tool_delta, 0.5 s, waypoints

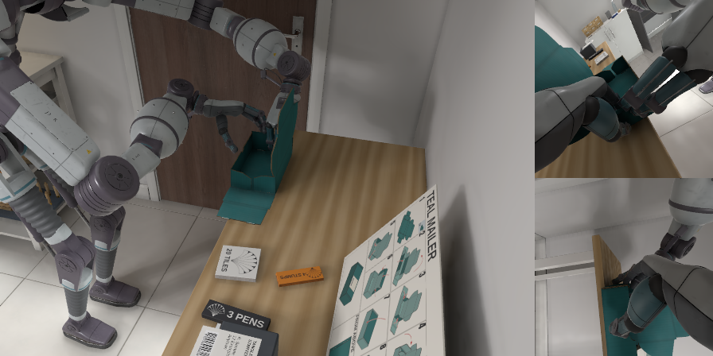R -49 738 1179, 55 61 -57, 83 -30 48, 91, tips 22 3 153, 30 115 154, 4 114 154. L 42 764 1182, 0 100 0, 26 0 97, 7, tips 22 -45 153, 30 -72 154, 6 -73 153. Base. Camera 1593, 1 60 80, 100 -2 0

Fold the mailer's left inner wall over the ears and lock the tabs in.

R510494510501501500498t500500500i500497501m502499500 L500500500500500500493t500495498i500506498m499503499 B500500500
